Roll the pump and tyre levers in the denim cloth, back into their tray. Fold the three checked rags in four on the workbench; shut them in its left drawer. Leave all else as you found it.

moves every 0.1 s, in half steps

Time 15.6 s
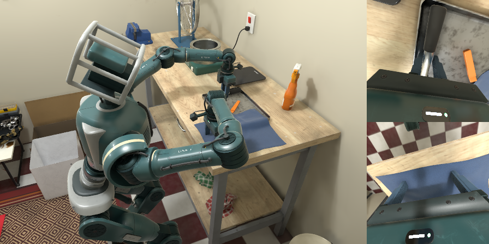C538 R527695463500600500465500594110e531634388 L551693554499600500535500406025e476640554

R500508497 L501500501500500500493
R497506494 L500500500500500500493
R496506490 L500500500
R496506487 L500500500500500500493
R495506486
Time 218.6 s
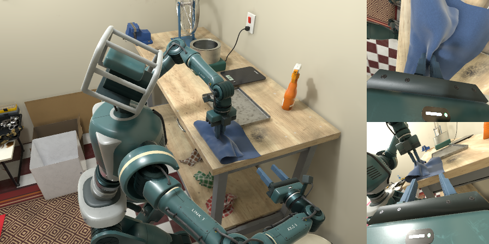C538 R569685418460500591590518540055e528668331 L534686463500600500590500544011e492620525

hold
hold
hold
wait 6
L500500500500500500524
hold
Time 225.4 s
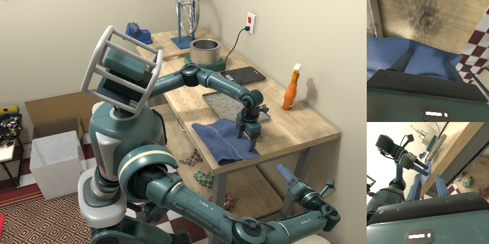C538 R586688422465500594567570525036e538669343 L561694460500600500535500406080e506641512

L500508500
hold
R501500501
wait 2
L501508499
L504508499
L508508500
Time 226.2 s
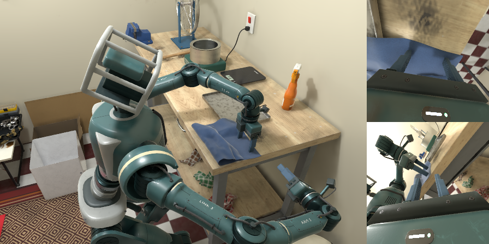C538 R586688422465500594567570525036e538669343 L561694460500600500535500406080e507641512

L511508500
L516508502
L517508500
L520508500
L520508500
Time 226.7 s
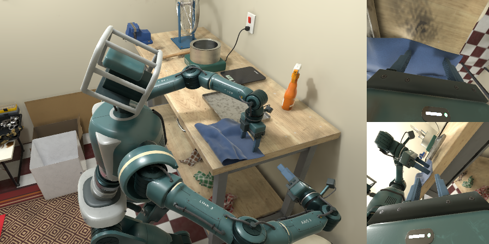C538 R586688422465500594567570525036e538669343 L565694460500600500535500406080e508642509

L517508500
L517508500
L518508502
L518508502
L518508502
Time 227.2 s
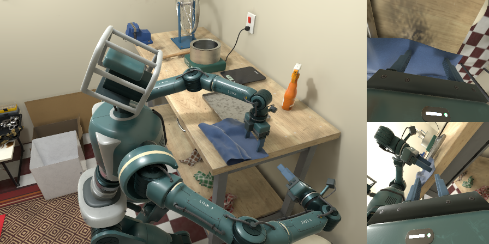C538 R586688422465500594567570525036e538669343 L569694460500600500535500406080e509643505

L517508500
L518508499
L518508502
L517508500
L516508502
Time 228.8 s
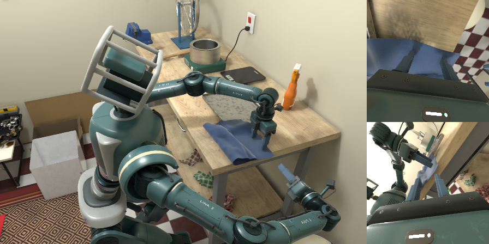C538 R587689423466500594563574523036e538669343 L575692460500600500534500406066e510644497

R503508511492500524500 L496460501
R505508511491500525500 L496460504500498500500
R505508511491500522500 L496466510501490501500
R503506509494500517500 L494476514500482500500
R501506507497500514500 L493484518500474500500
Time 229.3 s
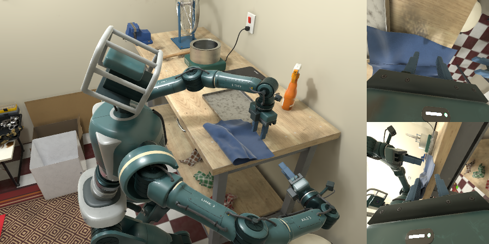C538 R588691426466500594545588516036e540670346 L573682463501600500543500410044e508639499

R501504504497500511500 L491490520500470500500
R501502501496500510500 L490496521500468500500
R501502501496500510500 L490496524500466500500e491486528
R501502504497500508500 L491496522500468500500
R501502504497500508500 L491496522500468500500
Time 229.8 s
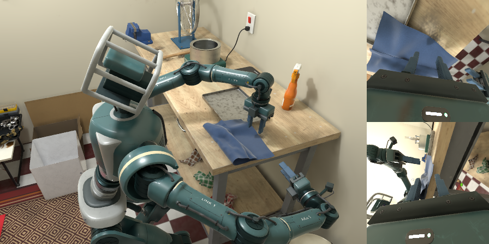C538 R588692426466500594536592513036e540670347 L571681469501600500569499427044e506636506

R500502503496500510500 L490496524499468501500
R500504503496500510500 L490496524499468501500
R500504503497500508500 L491496522501468501500
R501504504497500508500 L492496524501468501500
R501504504497500511500 L490496524500466500500
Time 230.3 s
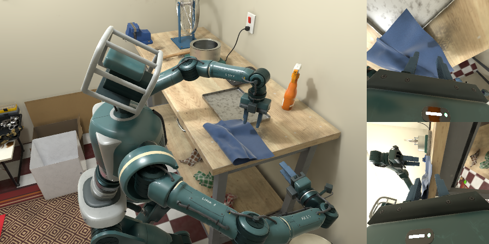C538 R588693427466500594527596510036e541670348 L568680475500600500588500453044e504634513

R500502506497500511500 L490496524500466500500
R498502504497500508500e503492503 L491496522500468500500
R500502503497500508500 L491496522500470500500
R500502503496500510500 L490496524500468500500
R500502503496500510500 L490496524500468500500
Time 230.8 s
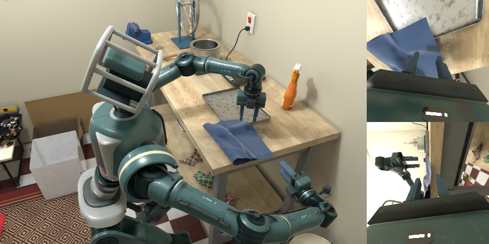C538 R588694428466500594519598507036e541669349 L565679481500600500598500479044e501632520

R501502501497500508500 L491496522500468500500
R501502504497500508500 L491498522500468500500
R501502504496500510500 L491500522500468500500
R500502503496500510500 L491500522500468500500
R498504507497500511500 L491504525500468500500
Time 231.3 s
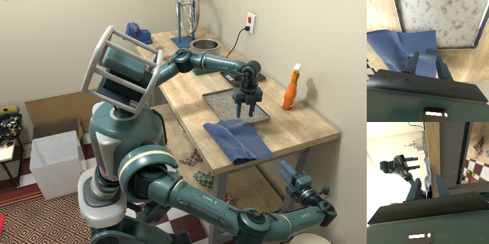C538 R588694429466500594509600503036e542669350 L563678488501600500599499513044e498631525

R498504513497500511500 L489508529499470501500
R498504516496500510500 L489514529499474501500
R497504514496500510500 L490520527501478501500
R497502511497500508500 L494516520501484501500
R498502507 L497508511500492500500
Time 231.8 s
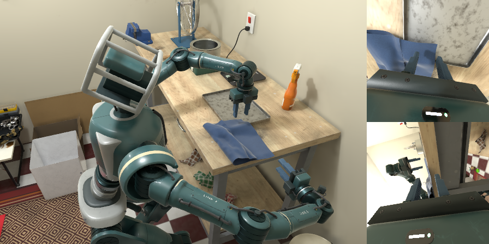C538 R588695433466500594500600500036e542670351 L560682495500600500594500534044e495632531

L497504506500496500500
hold
R500500500
hold
L500500500500500500496
R499500501 L500502500
R497500506 L500506500
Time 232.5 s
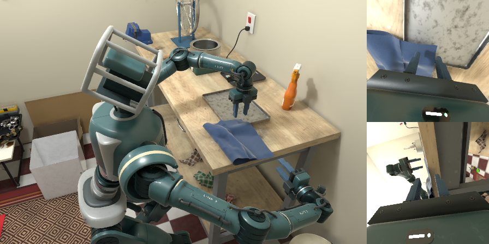C538 R587695433466500594500600500036e542670351 L560682495500600500594500535040e495632532

R497500511 L500510503
R495500515 L498514504
R494502520 L497518503
R492502521 L497520503e498502504
R492500521 L498520504e496498504
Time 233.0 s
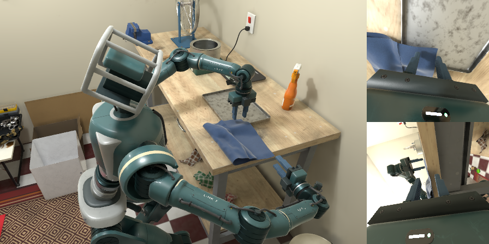C538 R586695438466500594500600500036e543670352 L560687496500600500594500535040e494633533

R494500523 L498516504e497504506
R494500523 L497516503
R494500520 L499516501
R494500517 L499512501
R493500515 L500512500
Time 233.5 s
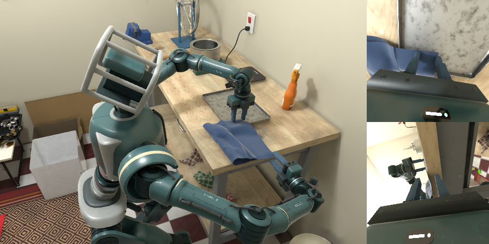C538 R584695443466500594500600500036e543670353 L559691497500600500594500535040e494635535

R494500514 L500512500
R497502514 L500510500
R497502511 L500506500
R497500506 L500504500
hold
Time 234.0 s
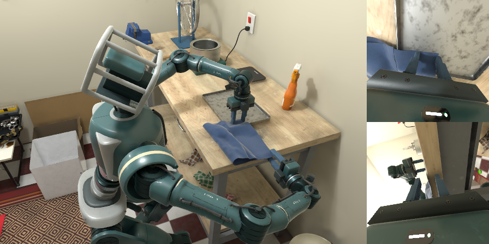C538 R583695446466500594500600500036e544670354 L559693497500600500594500535040e494635535

hold
L500504500500502500490
L500504500500502500490
L500504500500500500490
hold
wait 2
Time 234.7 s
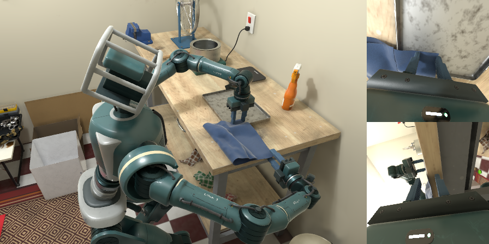C538 R583695446466500594500600500036e544670354 L559693497500600500594500534037e494635535

L500504500500500500490
hold
hold
hold
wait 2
L500504503501500501495
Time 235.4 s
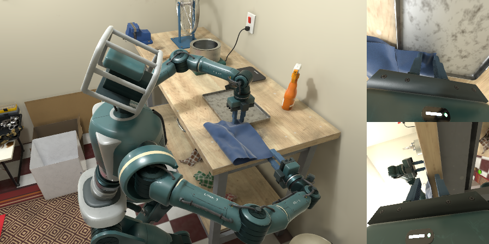C538 R583695446466500594500600500036e544670354 L559693497500600500594500534028e494635535

hold
L501504501500500500495
hold
L500504500500500500495
hold
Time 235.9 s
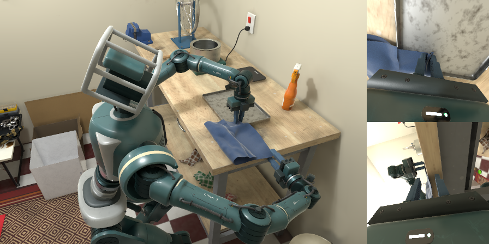C538 R583695446466500594500600500036e544670354 L559693497500600500594500534014e494635535

L500504500500500500496
hold
L501504501500500500497
hold
hold
hold
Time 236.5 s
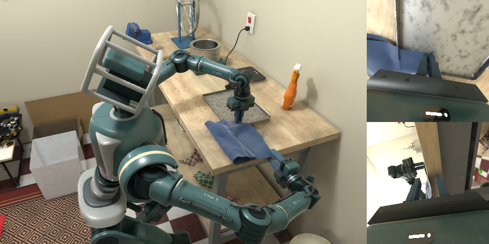C538 R583695446466500594500600500036e544670354 L559693497500600500594500534007e494635535

L499504501500500500497
L499504501500500500505
L501506501501500501505
L501506501501500501505
hold
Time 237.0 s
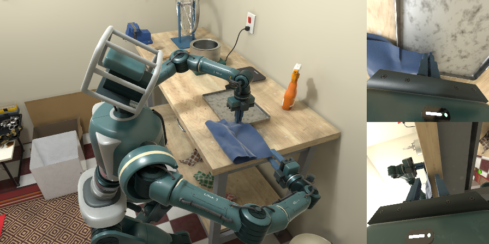C538 R583695446466500594500600500036e544670354 L559693497500600500594500534004e494635535

hold
hold
hold
hold
hold
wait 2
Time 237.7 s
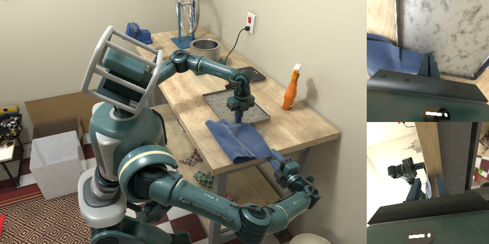C538 R583695446466500594500600500036e544670354 L559693497500600500594500534003e494635535

R501500501499500501494
hold
R500500500500500500494
R500502500
R500502500500500500494
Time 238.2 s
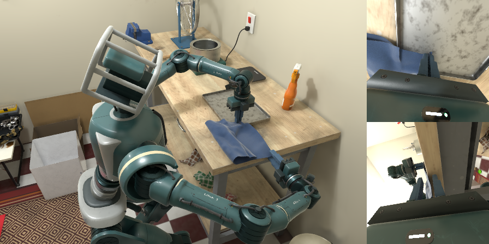C538 R583695446466500594500600500020e544670354 L559693497500600500594500534003e494635535

hold
R500500500500500500494
hold
R501500501500500500496
hold
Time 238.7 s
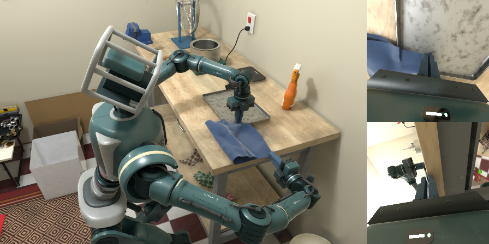C538 R583695447466500594500600500007e544670354 L559693497500600500594500534003e494635535

R500500500500500500497
hold
hold
hold
R500498500501500499497 L500504500
R500496500503500494500 L500500500499500501500
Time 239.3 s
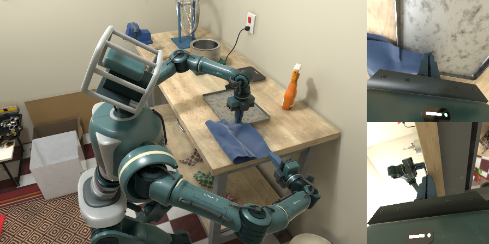C538 R583695446466500594500600500002e544670354 L559693497500600500594500534003e494635535

R500490500504500490500 L497496500498500504500
R497484500505500485504 L496490498498500504500
R496480498506500480500e497486491 L496484498497500506500
R497480497508500479500 L496480498498500507500
R496480498509500480500 L494482497498500507500
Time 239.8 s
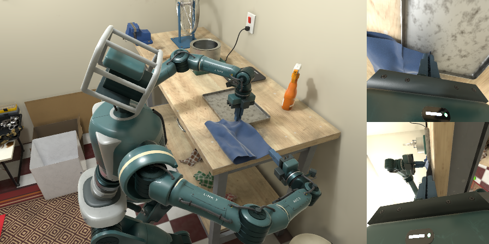C538 R582691446466500594513599505002e543668352 L558690497496600498594505534003e495635534

R496480498509500480500 L494482497497500506500
R496478498508500479500 L494482497497500506500
R496478498508500479500 L493484498498500507500
R494480497508500479500 L492484497498500507500
R492480497508500479500 L492484497498500507500
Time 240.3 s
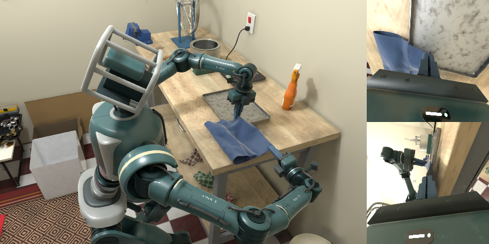C538 R581685446466500594534593513002e542667349 L556685496489599496593512534003e495633532

R492480497508500479500 L492484497498500504500
R492482497508500479500 L492486497
R489482497507500482500 L490488498
R487482495507500482500 L490490498
R489484494507500482500 L489490497
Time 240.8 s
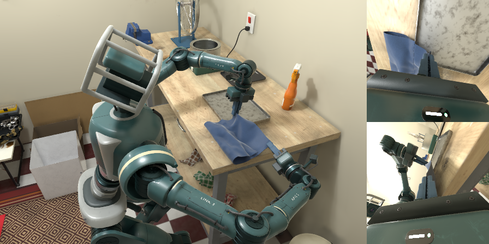C538 R578680445466500594552584519002e540666346 L554681495487599496593513534003e494632533

R487484495507500482500 L487490495
R487484495506500483500 L487490495
R487484495506500483500 L489490494
R487482495507500482500 L490490496
R489484494507500482500e495488489 L489490497
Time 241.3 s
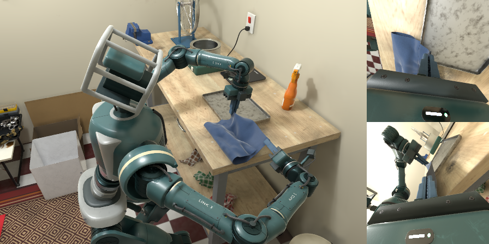C538 R575675444466500594565572524002e538665342 L551678494487599496593513534003e493630534

R487484495506500480500e493490487 L487490495e491490503
R486482494506500480500e490498487 L487488495
R486484494507500482500e490498487 L487488495
R487486495506500483500e492498489 L487494495
R487484495506500483500e490498487 L489492497
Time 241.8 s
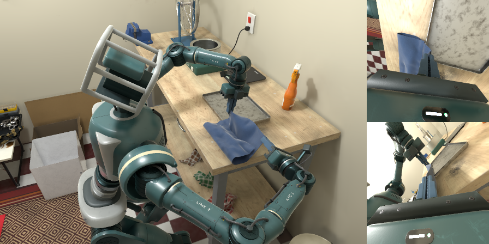C538 R571671442466500594577558528002e535664339 L547676493487599496593513534003e490628535

R485484493507498482500e492496489 L487488495
R483486494507500482500 L487490495
R485486495507500482500 L487492495502500496500
R485488493507500482500 L487492495
R483490494507500482500 L487492495502500496500
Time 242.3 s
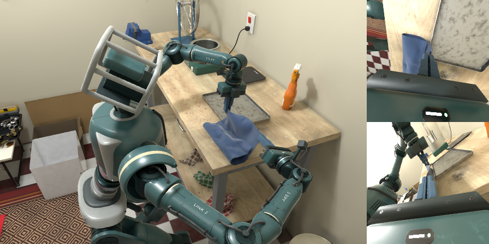C538 R567667441466500594585543531002e533663335 L544673492489599496593511534003e488626536

R483490494507500482500 L487492495502500496500
R482490493506500483500 L486490497502500496500
R482490493506500483500 L486492497502500496500
R483488494507500482500 L486492494502500496500
R483490494507500482500 L486492494502500496500
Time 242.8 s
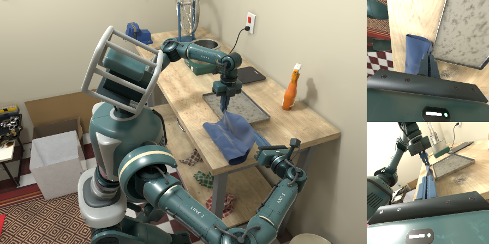C538 R562664439466500594591524533002e529663332 L540671490494600498594506534003e485624538

R482490493506500483500 L487492495502500496500
R482490493505500482500 L487492495502500496500
R483490494506500480500 L487492495502500496500
R483490494506498483500 L487492495502500496500
R486492494506498486500 L489492497502500496500
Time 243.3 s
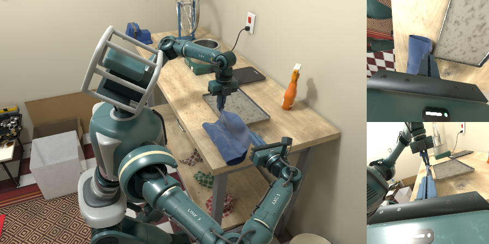C538 R557661437466500594594506534002e526663328 L536669489498600500594502534003e482622540

R490494496504500490500 L493496498
R494496497503500494500 L496498498500500497500
hold
hold
hold
